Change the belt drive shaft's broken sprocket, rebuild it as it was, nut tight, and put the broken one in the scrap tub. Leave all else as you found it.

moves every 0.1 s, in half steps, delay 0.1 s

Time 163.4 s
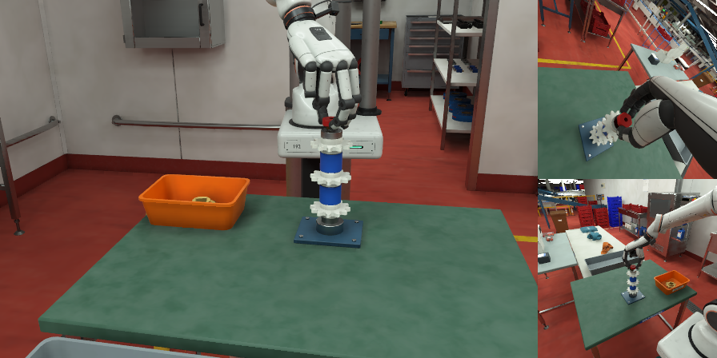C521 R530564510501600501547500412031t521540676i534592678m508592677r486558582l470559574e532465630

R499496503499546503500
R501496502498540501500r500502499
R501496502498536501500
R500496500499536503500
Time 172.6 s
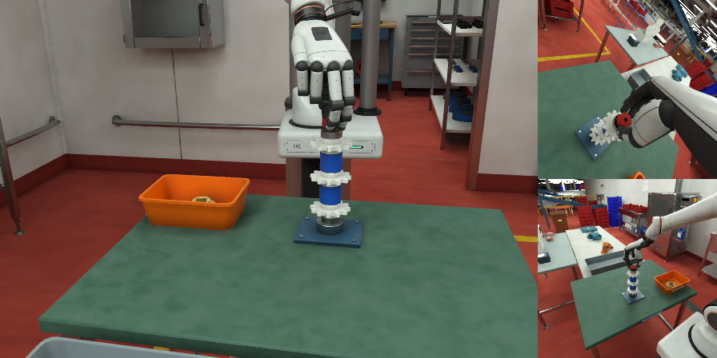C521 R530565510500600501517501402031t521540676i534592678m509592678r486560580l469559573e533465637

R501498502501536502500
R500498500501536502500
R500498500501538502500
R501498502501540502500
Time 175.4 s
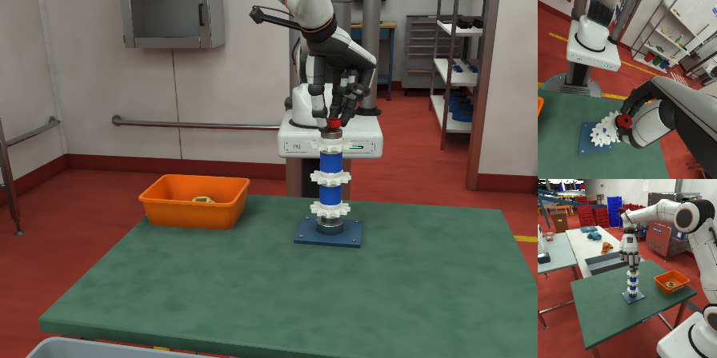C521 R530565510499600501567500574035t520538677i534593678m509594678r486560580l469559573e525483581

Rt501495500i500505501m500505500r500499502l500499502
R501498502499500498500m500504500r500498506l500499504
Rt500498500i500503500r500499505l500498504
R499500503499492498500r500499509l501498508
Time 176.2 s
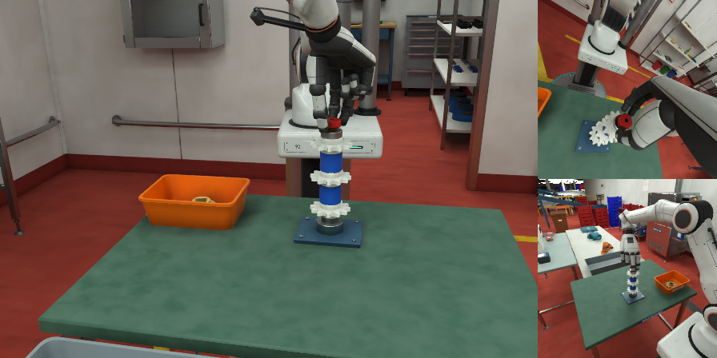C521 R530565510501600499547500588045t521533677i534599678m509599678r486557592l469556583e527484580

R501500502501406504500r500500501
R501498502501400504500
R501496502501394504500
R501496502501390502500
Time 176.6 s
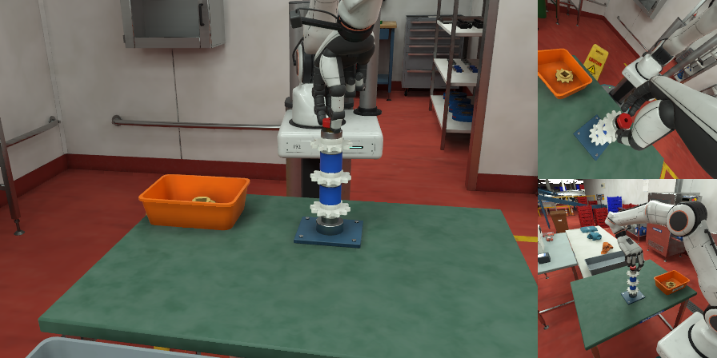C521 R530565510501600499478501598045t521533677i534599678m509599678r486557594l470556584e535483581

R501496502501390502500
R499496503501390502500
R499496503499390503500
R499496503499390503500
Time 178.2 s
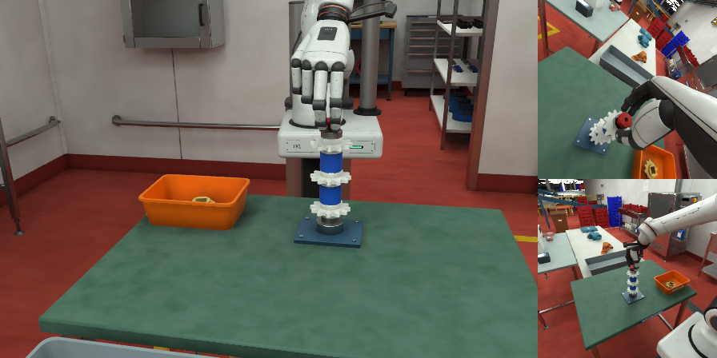C521 R530565510499600501473501404045t521533677i534599678m509599678r486557594l470556584e533465639

R496496501499464498500
R498498501499464498500
R498500501499464498500
R498498501499464498500
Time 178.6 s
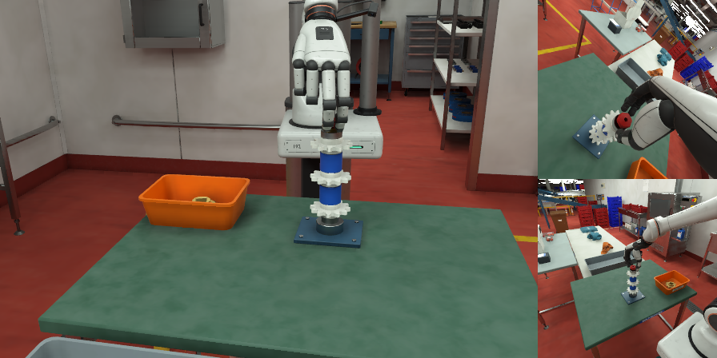C521 R530565510499600501502501400045t521533677i534599678m509599678r486557594l470556584e533465639

R498498501499462498500
R498498501499460498500
R498500501499454498500
R498498501499452498500
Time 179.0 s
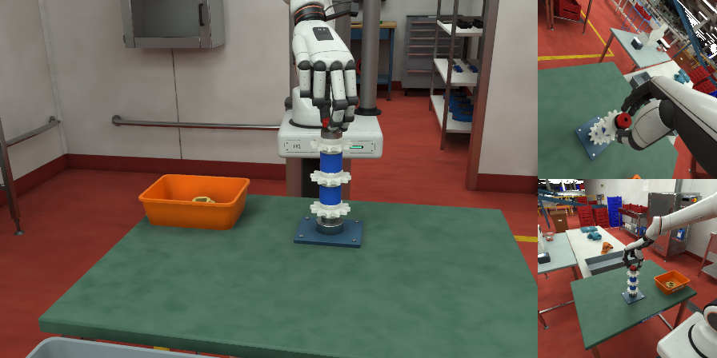C521 R530565510499600500531500405045t521533677i534599678m509599678r486557594l470556584e533465635

R497498499501450497500
R498500501501444497500
R498502501501430497500
R498500501502422499500t500502500i500499500m500499500
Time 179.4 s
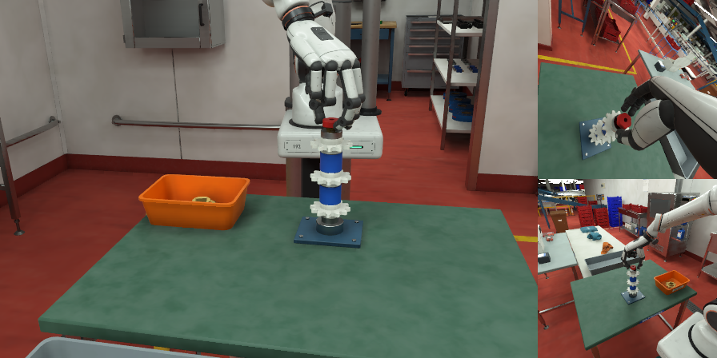C521 R530564510499600499565500424045t521533677i534599678m509599678r486557594l470556584e530465625

R498500501502414499500t500506500i500496500m500495500
R499500503504406499500
R498502501504428499500t500505500i500496500m500495500
R498502501504468499500t500499500i500496500m500495500
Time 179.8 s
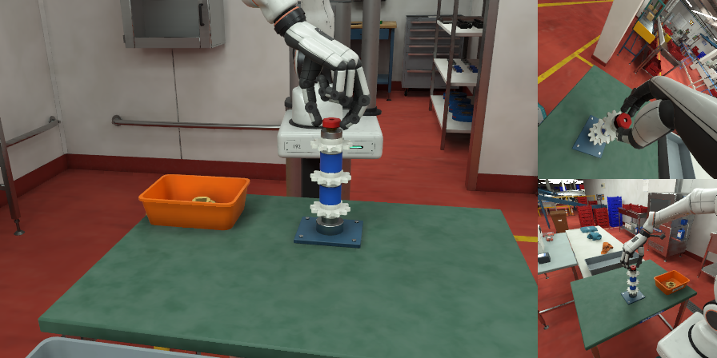C521 R530564510499600498598500479037t521538677i534596678m509595678r486557594l470556584e524470607

Ri500496500m500495500
Rt501508498i499498499m500498499r500500499
Rt502521495i499493498m500493497r500500496l500500497
Rt503532490i498488496m499488494l501500496
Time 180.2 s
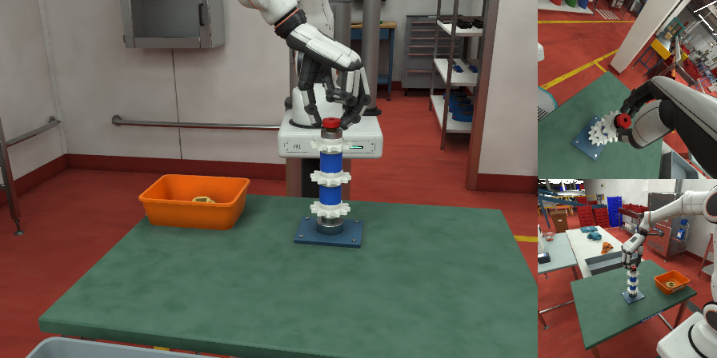C521 R530565509500600499600500493034t521537677i534593678m509592678r486557594l470556584e523472602

R499498504502526499500t503533489i498486496m499486494r500500496
R501498504500566500500i498485496m499485494r500500496l501501496
R502496506500588500500t504531490r500500496
R501496504498590501500r500501496l501501497
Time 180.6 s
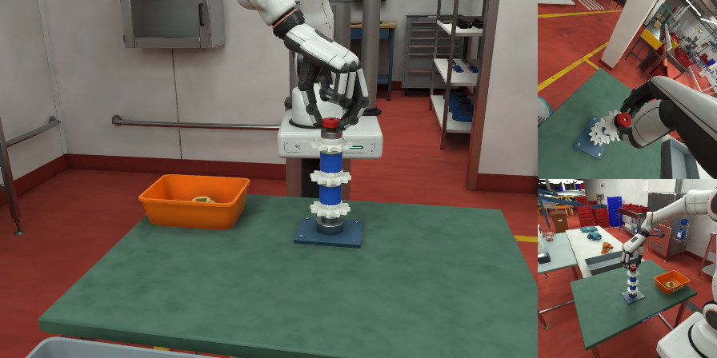C521 R530565509500600501596500471030t521541676i534593677m508592677r486557589l470556580e524469608

R501498504498586501500r500501496l500501497
R501496504496574501500
R503496503496560501500r500501496l500501497
R503496501499552503500
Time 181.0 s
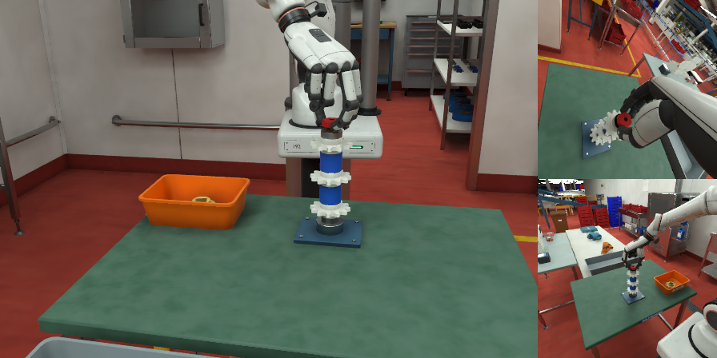C521 R530565510501600501561500421030t520541676i534593678m508592677r486558584l470558576e530465626

R501496502499550503500r499501497l500501497
R503496501499548503500
R503496501498542501500r499502498
R503496501498538501500
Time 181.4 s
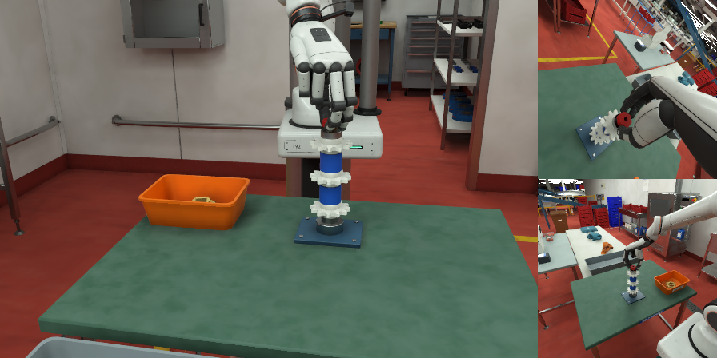C521 R530565510500600501526501404030t520541676i534593678m508592677r486559580l469559573e533465635

R503496501499538503500
R503496501499538503500
R502496499498536501500
R502496499498538501500
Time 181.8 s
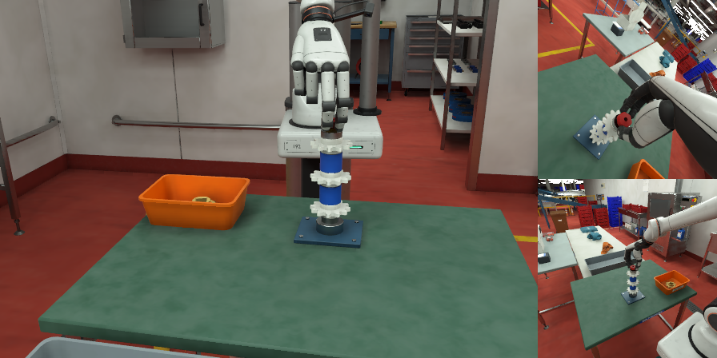C521 R530565510501600501498501400030t520541676i534593678m508592677r485560579l469559572e533465639

R502496499501540502500
R502496499501540502500
R502496499501540502500
R502496499499540503500
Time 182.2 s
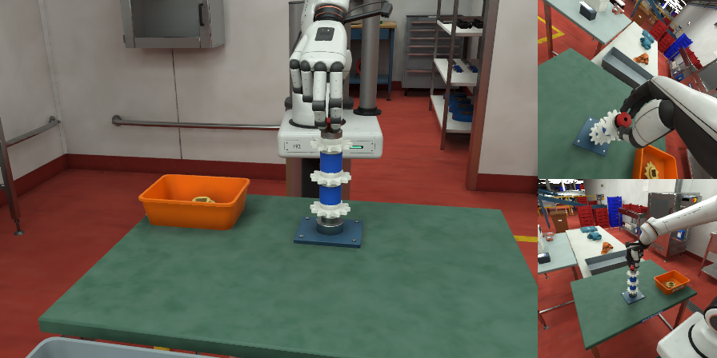C521 R530565510501600500469501405030t520541676i534593678m508592677r485560579l469559572e533465640

R502496499500544500500
R502496499500560500500
R501496497501576502500
R499496498501586502500t506531490i497484495r500501500
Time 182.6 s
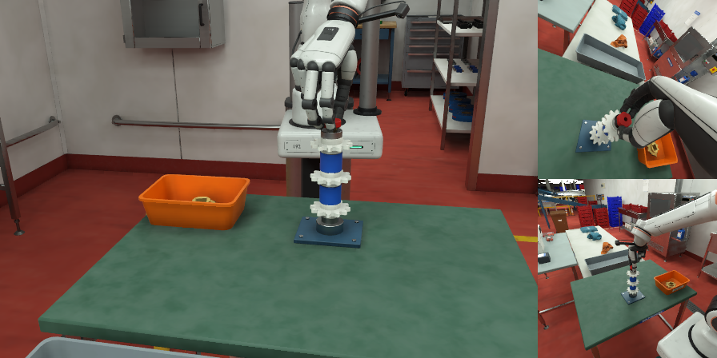C521 R530565510501600500437501423030t520541676i534593678m508592677r485560579l469559572e533465635

R499496498501594502500
R499496498501600502500
R499498496503604501500
R497498497502610499500
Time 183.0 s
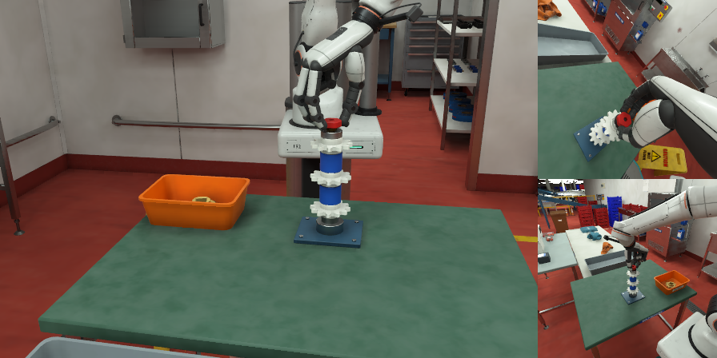C521 R530565510500600499402500481030t521541676i534593678m508591677r486561580l469559572e537467617

R496498499502612499500m501488495
R496498499502610499500
R496498499502608499500
R494498502502608499500
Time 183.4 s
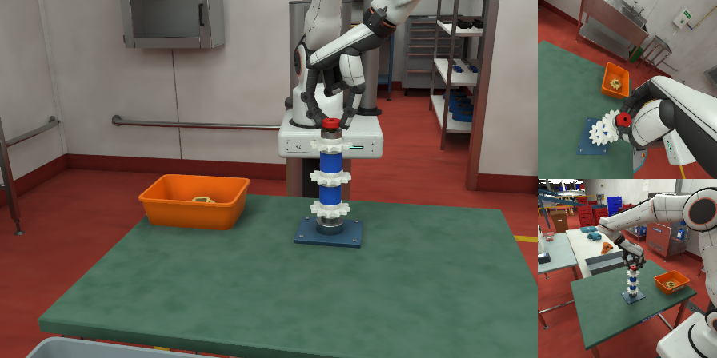C521 R530565510500600499420501560030t521541676i534593678m509591677r486561580l469559572e541476593

R494498502502610499500
R495498504499610498500
R495498504499602498500
R495498504499594498500t504527492i497487496m500489496
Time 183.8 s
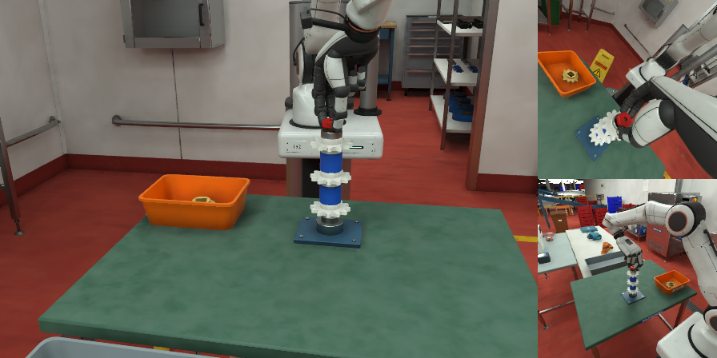C521 R531565509499600500490500599030t521540676i534592678m509591677r486561580l469559572e535484579

R495498506499592498500t502512498i499495499m500495499
R495498506499588498500t500499500i500501500m500501500
R495498506499576498500
R497498505499542498500t501499500i500503500m500502500
